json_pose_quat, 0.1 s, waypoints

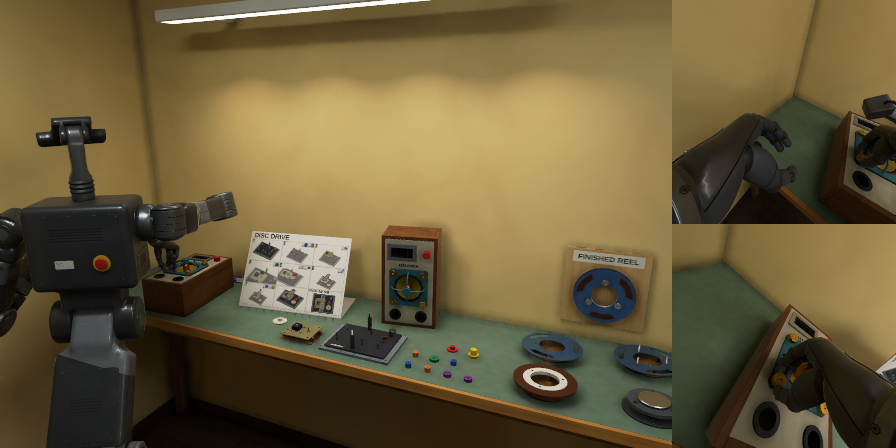R 464 -81 152, 0 1 -100, 89 -46 0, 14, tips 15 32 124, 24 62 125, 6 61 125, -10 42 56, -22 42 51. L 403 131 221, 25 -66 -71, -94 -35 0, 29, tips 15 -25 124, 24 -68 125, 6 -69 126, -10 -40 66, -21 -39 60. Base. Camera -1505 -611 836, 96 -7 -26, -8 -100 -2
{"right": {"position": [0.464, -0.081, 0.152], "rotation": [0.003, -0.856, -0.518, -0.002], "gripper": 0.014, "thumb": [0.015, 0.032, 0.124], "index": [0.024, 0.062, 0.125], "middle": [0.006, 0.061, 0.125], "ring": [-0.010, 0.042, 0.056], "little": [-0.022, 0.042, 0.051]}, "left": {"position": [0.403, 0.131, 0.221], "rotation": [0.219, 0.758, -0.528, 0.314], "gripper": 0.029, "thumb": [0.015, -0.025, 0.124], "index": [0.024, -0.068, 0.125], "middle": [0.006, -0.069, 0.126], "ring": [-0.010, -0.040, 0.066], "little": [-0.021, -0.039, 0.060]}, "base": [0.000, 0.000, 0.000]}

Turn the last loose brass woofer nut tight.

{"right": {"position": [0.465, -0.080, 0.155], "rotation": [-0.001, -0.900, -0.435, -0.001], "gripper": 0.000, "thumb": [0.017, 0.046, 0.120], "index": [0.023, 0.055, 0.122], "middle": [0.006, 0.052, 0.121], "ring": [-0.011, 0.042, 0.057]}, "left": {"rotation": [0.220, 0.759, -0.527, 0.314], "thumb": [0.015, -0.024, 0.124]}, "base": [0.000, 0.001, 0.001]}
